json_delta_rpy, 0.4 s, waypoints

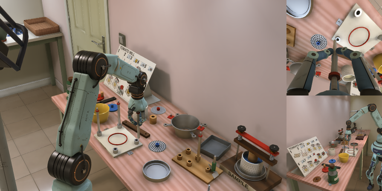R 387 -292 154, 1 -2 -100, 85 53 0, 8, tips 0 -11 146, 11 7 147, -10 7 147. Base. Camera -914 -175 1043, 87 -9 -49, -11 -99 0

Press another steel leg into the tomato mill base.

{"arm": {"position": {"x": 9.3, "y": 11.0, "z": -6.0}, "rotation": {"roll": 1.5, "pitch": 0.9, "yaw": 0.0}, "grip": 0.00, "thumb": {"thumb_x": 0.0, "thumb_y": 3.4, "thumb_z": -1.9}, "index": {"index_x": -4.0, "index_y": -2.0, "index_z": -2.0}, "middle": {"middle_x": 5.5, "middle_y": -3.2, "middle_z": -3.1}}, "base": {"forward": -0.3, "left": -0.1, "turn_left": 0.0}}
